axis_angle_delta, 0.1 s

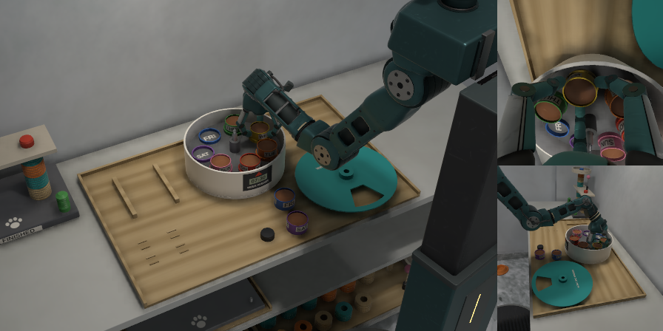R 593 -48 100, 9 -10 -99, -73 67 -14, 52, tips 0 -35 152, 30 17 152, -30 17 152. Base. Camera -566 960 1333, 57 -48 -67, -64 -77 0

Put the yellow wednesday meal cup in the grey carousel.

position: 0.0 0.0 0.9; gripper: 5.6; thumb: 0.0 -0.1 0.0; index: 0.2 0.1 0.0; middle: -0.2 0.1 0.0
base: 0.0 0.0 0.0
